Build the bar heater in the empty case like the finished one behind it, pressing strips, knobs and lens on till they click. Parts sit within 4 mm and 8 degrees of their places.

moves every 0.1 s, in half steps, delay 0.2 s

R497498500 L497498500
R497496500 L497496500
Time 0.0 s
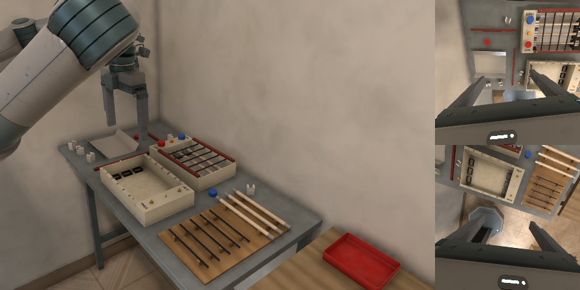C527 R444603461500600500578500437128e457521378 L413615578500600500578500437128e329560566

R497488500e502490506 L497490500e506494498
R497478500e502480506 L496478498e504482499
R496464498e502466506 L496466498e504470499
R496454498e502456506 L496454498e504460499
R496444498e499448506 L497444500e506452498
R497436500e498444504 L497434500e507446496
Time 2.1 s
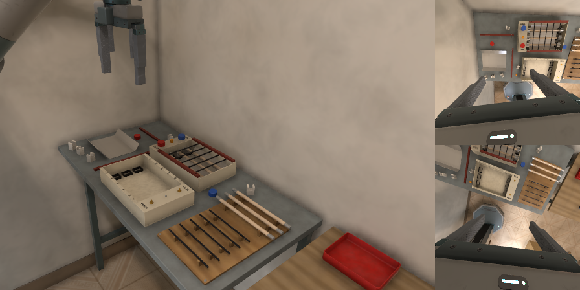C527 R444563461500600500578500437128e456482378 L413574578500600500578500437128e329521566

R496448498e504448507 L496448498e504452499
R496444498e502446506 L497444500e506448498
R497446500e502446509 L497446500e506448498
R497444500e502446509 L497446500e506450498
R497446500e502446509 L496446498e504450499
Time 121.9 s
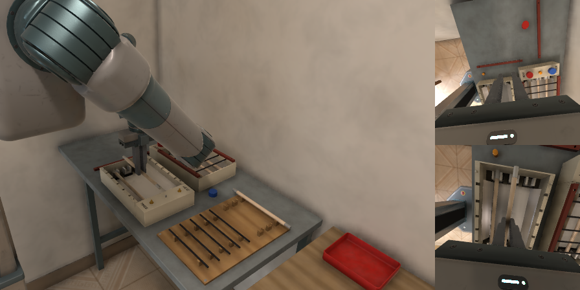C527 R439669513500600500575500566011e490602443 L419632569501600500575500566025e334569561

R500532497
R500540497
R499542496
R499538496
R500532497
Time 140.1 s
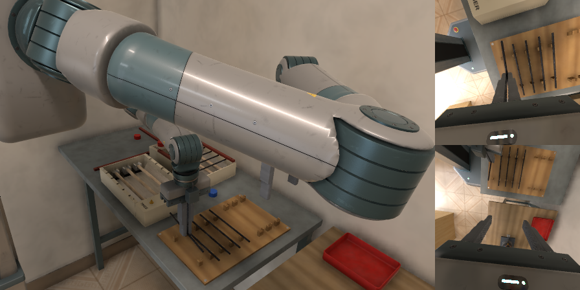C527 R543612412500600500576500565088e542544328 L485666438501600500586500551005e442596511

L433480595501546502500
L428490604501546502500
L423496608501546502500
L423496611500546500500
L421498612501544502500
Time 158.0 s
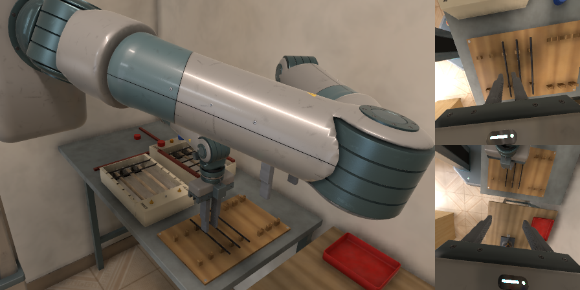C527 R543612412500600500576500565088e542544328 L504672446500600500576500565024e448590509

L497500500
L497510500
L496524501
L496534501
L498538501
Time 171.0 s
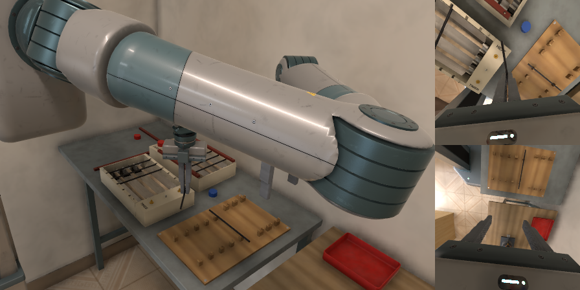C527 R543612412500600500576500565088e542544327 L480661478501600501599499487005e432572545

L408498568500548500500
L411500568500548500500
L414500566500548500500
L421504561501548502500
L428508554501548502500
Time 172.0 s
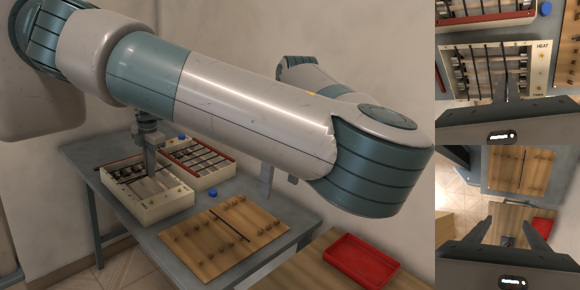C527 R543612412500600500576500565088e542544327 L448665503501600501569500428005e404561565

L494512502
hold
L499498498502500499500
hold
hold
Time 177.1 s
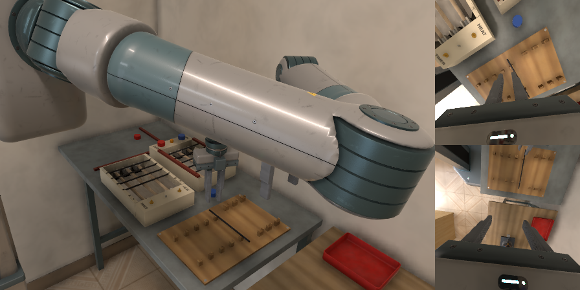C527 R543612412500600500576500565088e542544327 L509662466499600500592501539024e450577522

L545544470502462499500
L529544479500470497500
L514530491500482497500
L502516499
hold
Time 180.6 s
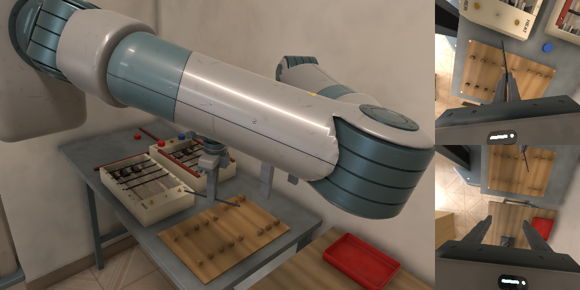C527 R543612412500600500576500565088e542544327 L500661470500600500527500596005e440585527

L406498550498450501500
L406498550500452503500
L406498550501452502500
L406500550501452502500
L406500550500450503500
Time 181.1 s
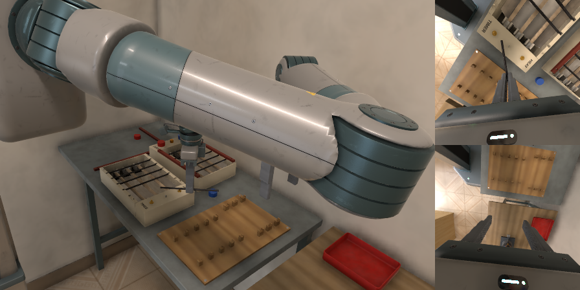C527 R543612412500600500576500565088e542544327 L483661479500600499495501600005e423590539

L409500550500450503500
L413502546500452503500
L420504541500452500500
L427508537500452500500
L433518535500454500500
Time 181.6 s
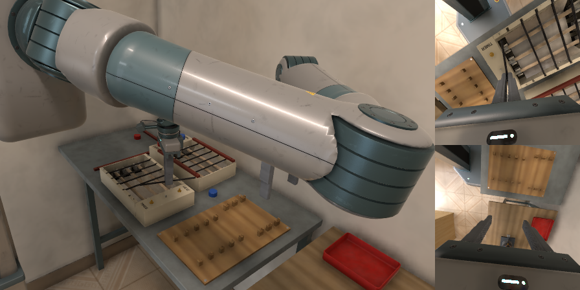C527 R543612412500600500576500565088e542544327 L465661489499600499460501592005e403593547

L439528533501458502500
L455534524501468502500
L472532513501480502500
L488522505500490500500
hold
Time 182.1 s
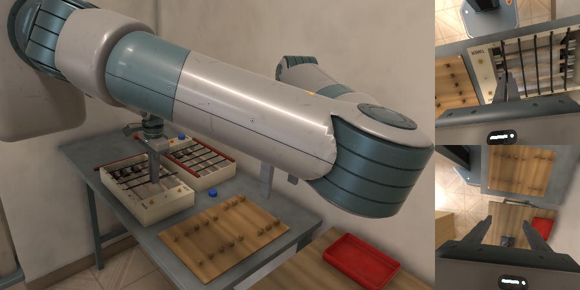C527 R543612412500600500576500565088e542544327 L454668495499600499436500576005e389597549

hold
hold
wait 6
L496508501
L497516503
L497520503
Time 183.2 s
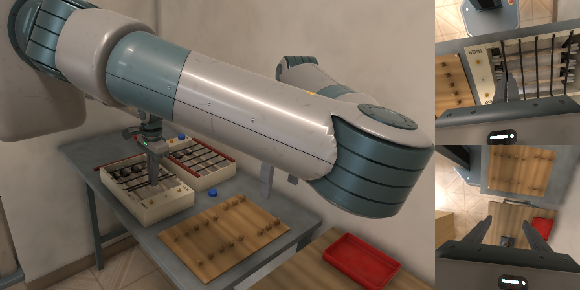C527 R543612412500600500576500565088e542544327 L454669495499600499435500576005e388597548

L498516501
L500510503
L501506504
L501504504
L500504503502500499500
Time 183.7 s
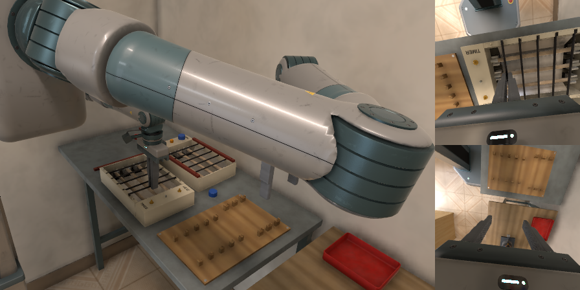C527 R543612412500600500576500565088e542544327 L454672496499600499435500576005e387598548

L497506500
L496508498503500497500
hold
hold
hold
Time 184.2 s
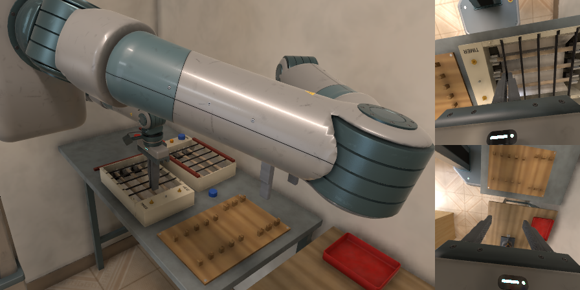C527 R543612412500600500576500565088e542544327 L454674496499600500435500576005e387599547

L497500500499500498513
hold
hold
hold
L497494500
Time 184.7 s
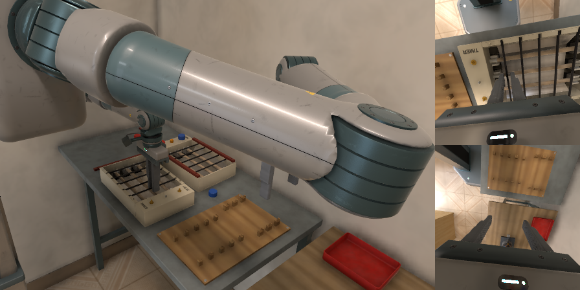C527 R543612412500600500576500565088e542544327 L454674496500600500435500576018e386599547

L497480500
L495462504
L485442520
L470432543500500500503
L449442571
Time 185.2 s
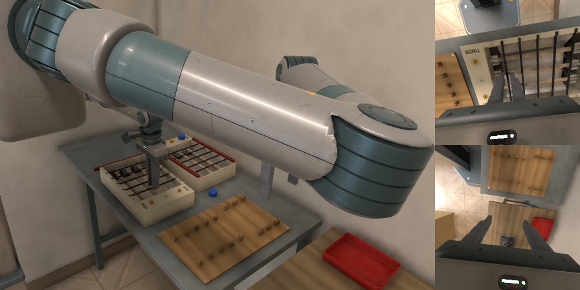C527 R543612412500600500576500565088e542544327 L453669497500600500435500576018e386597549

L433462595e415436555
L423482608e399432553
L420492613500500500503
L420498613
L420498613
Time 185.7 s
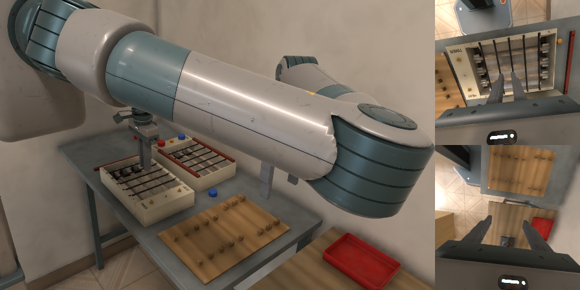C527 R543612412500600500576500565088e542544327 L441661515500600500435500576024e369585560

L420498613
L421498615501500502505
L420502613
L423506614e420436507
L425520609e429444502
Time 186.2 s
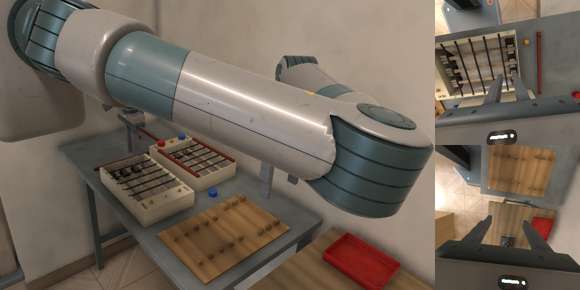C527 R543612412500600500576500565088e542544327 L425661540500600500435500576029e347571564

L429532603
L441554583
L455568561
L473566536
L486554517
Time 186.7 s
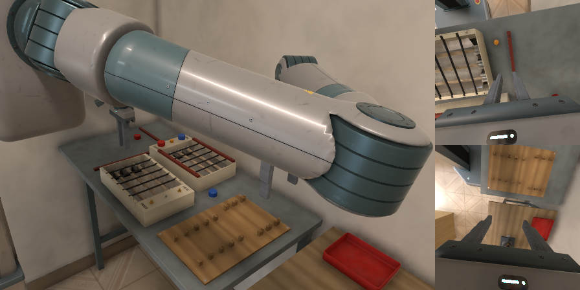C527 R543612412500600500576500565088e542544327 L412670560500600500435500576029e336564563

L495532504
hold
hold
hold
L499498498
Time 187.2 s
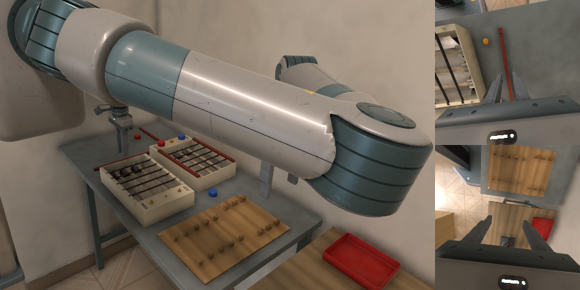C527 R543612412500600500576500565088e542544327 L410677562500600500435500576029e336567562

hold
L499506498
L499518498
L499530498
L499536498
L499534498
L499532498
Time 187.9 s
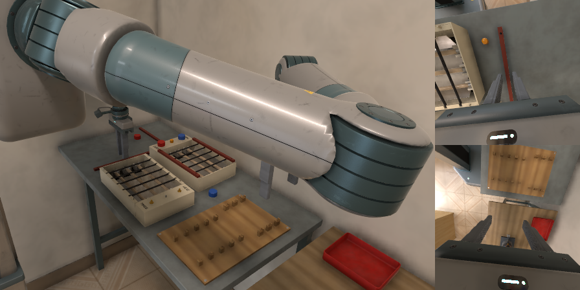C527 R543612412500600500576500565088e542544327 L410681562500600500435500576029e338569562

L499524498
hold
hold
hold
L499498498499500498471
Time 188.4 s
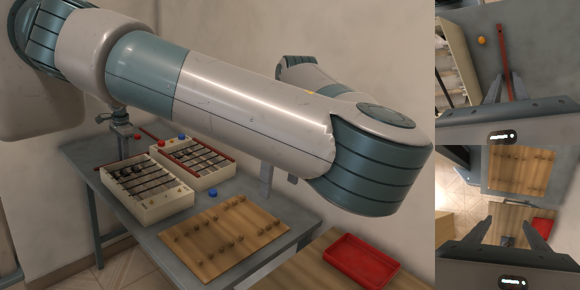C527 R543612412500600500576500565088e542544327 L410686562500600500435500576029e339572561

hold
hold
hold
L497488500
L497472500
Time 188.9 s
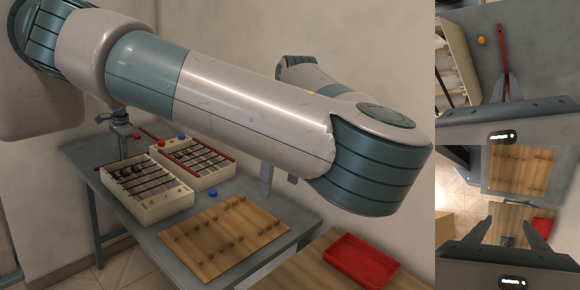C527 R543612412500600500576500565088e542544327 L410686562500600499435501576011e339572561

L499448498502502499500
L500426497500506500500
L501416492500516500500
L502416483500528500500e487456513
L504428471500540500500
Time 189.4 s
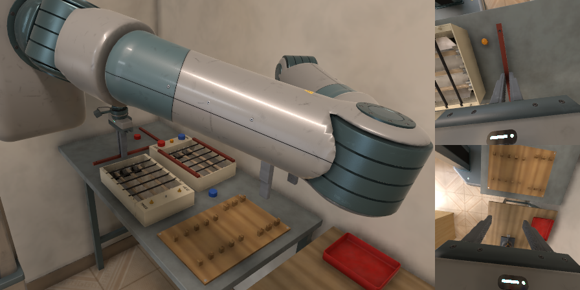C527 R543612412500600500576500565088e542544327 L410674561500600500439500579011e335566562

L505440456500546500500
L508456447498548501500
L508466444500546500500
L508476441500546500500
L510482437500546500500
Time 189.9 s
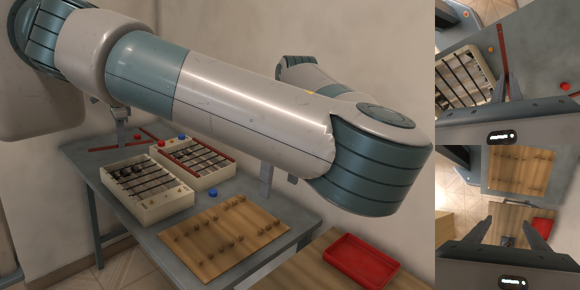C527 R543612412500600500576500565088e542544327 L412663553500600500465500594011e334561564

L513486432500548500500
L514490426500548500500
L514494420498548501500
L513496416498546501500
L515498412498546501500e547530503
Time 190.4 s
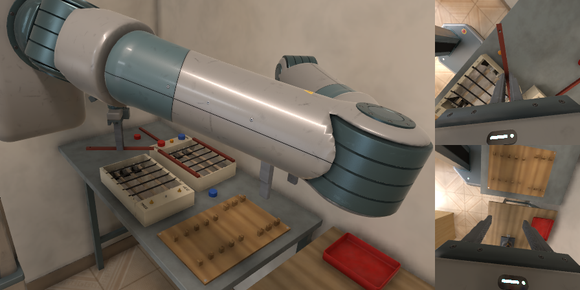C527 R543612412500600500576500565088e542544327 L414661539500600500498500600011e338564564

L515498412500546500500e548532502
L515500412500546500500e552534501
L514500410500546500500
L514500413500546500500
L513500419500548500500
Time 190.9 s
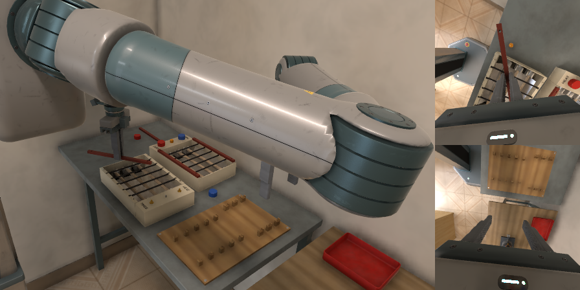C527 R543612412500600500576500565088e542544327 L418661519500600500535500594011e348571564

L513502424499548498500
L511502431497548500500
L509508435498544501500
L510514437500542500500
L508520444500534500500
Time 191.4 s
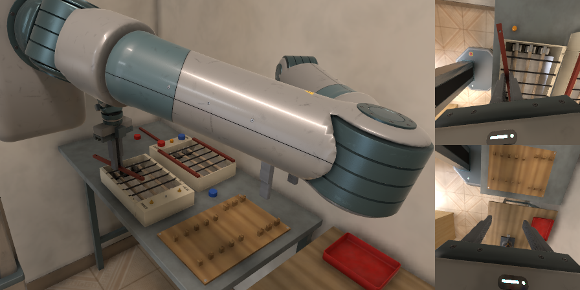C527 R543612412500600500576500565088e542544327 L420661505500600500562500578011e359579562

L505522459500526500500
L502518477500518500500
L500510490
hold
hold
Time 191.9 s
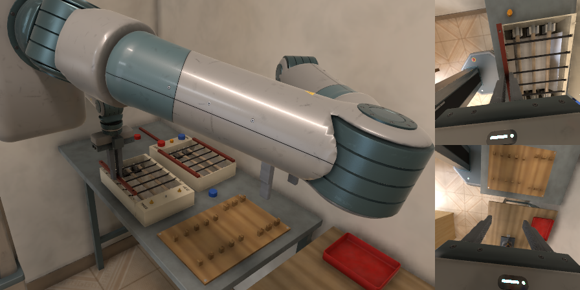C527 R543612412500600500576500565088e542544327 L422665497500600500576500565011e366585559

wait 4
L498508501
L498516501
L498522501
L498520501e503502500
L497518500
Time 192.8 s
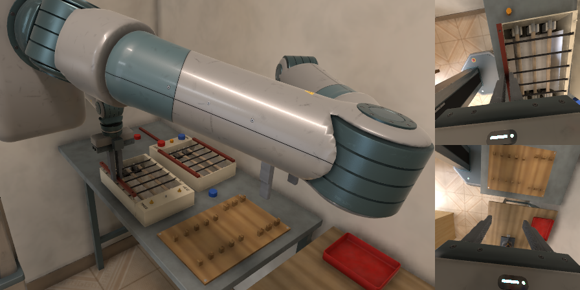C527 R543612412500600500576500565088e542544327 L422667497500600500576500565011e365585559

L497516500
hold
hold
L497502500
hold
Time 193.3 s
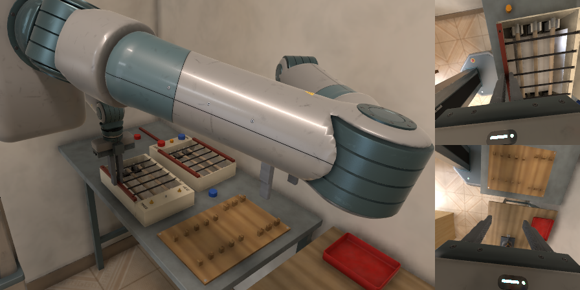C527 R543612412500600500576500565088e542544327 L422671498500600500576500565011e366586559

hold
L497506500
L497510500
L497516500
L497520500
L497524500
hold
L498524501
L498522501
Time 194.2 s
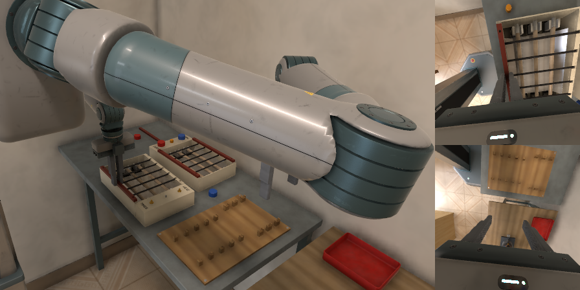C527 R543612412500600500576500565088e542544327 L422671497500600500576500565011e366586559

L498516501
L497508500
L497500500
L497496500
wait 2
L498494501
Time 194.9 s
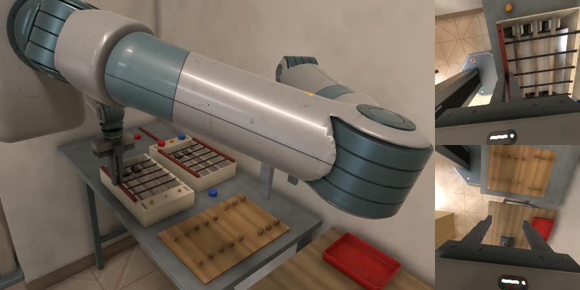C527 R543612412500600500576500565088e542544327 L422671497500600500576500565011e366586559

hold
hold
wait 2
L498494501500500500513
hold
L497496500
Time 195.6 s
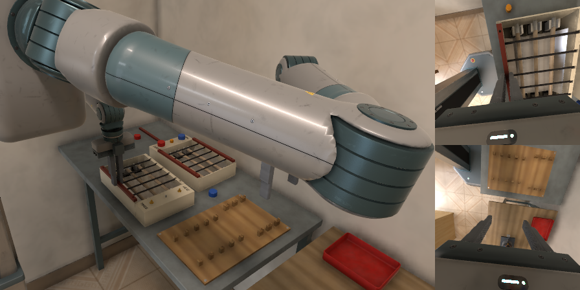C527 R543612412500600500576500565088e542544327 L422671498500600500576500565019e366586559

hold
L497490500
L497472503
L500456526
L503450563
L505458600
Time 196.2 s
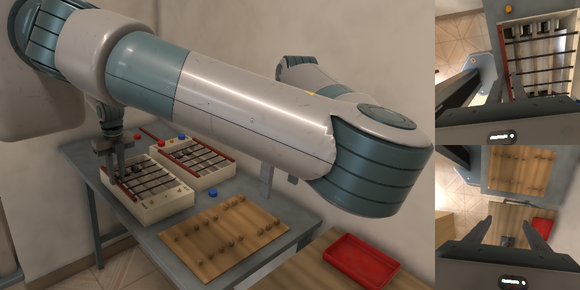C527 R543612412500600500576500565088e542544327 L422668498500600500576500565024e365584560

L505472628
L507486640e446418532
L506494645e451426525
L508496644502498499503e458436519
L508498644
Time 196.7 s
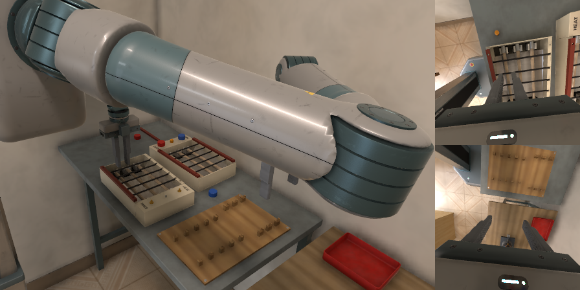C527 R543612412500600500576500565088e542544327 L424661520499600500576501565024e355568567

L508498644
L506500645
L508498644
L508498644
L508498644
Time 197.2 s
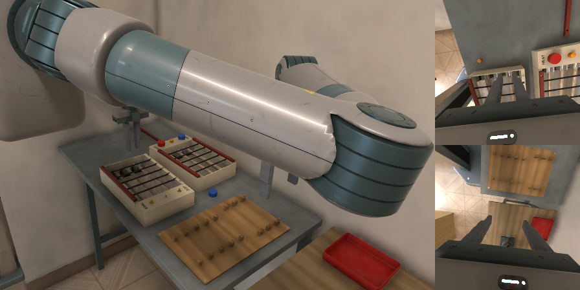C527 R543612412500600500576500565088e542543327 L426661551500600500575500566027e350559569

L508498644
L508498644502498499503
L508498644
L508500644
L508500644
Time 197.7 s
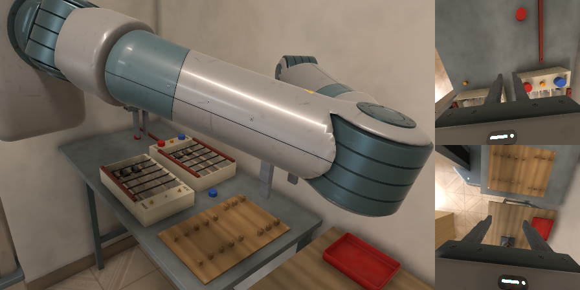C527 R543612412500600500576500565088e542543327 L428661581500600499575500566030e353557570

L508508641
L507520637
L506540620
L507562596
L504572564
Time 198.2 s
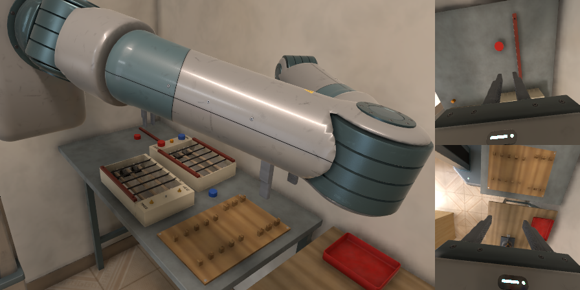C527 R543612412500600500576500565088e542543327 L430665614500600499575500566030e366561571

L501566536
L499546514
L496526501
hold
hold
